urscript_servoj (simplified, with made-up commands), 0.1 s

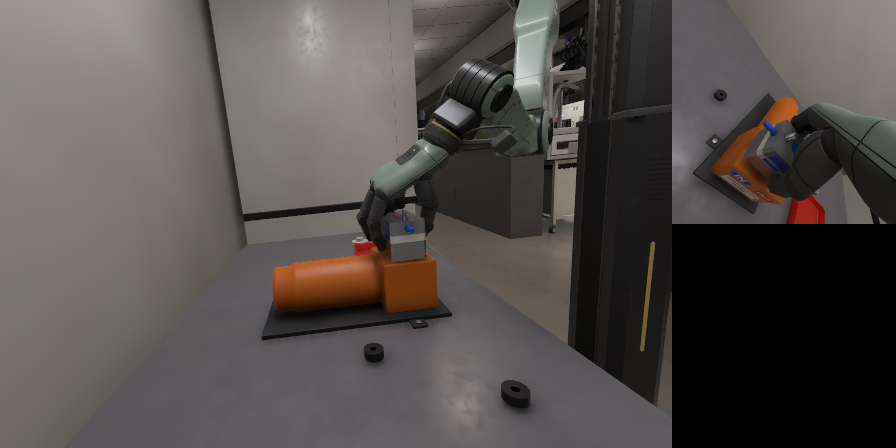R joints -64 16 91 -36 -89 34, 428 432 126, 9 -28 -96, 94 33 0, 52, tips 19 21 148, 30 92 150, 8 92 149, -13 48 72. Torso joints 771. Camera 391 964 260, 27 -94 -19, -96 -26 -10
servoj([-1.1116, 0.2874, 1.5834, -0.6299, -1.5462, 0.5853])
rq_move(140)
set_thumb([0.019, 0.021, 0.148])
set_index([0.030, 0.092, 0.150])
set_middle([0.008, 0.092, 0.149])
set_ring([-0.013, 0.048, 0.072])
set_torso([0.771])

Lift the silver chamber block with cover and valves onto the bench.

servoj([-1.1111, 0.2914, 1.6161, -0.6312, -1.5740, 0.5639])
rq_move(173)
set_thumb([0.022, 0.053, 0.141])
set_index([0.029, 0.075, 0.147])
set_middle([0.007, 0.076, 0.145])
set_ring([-0.013, 0.049, 0.070])
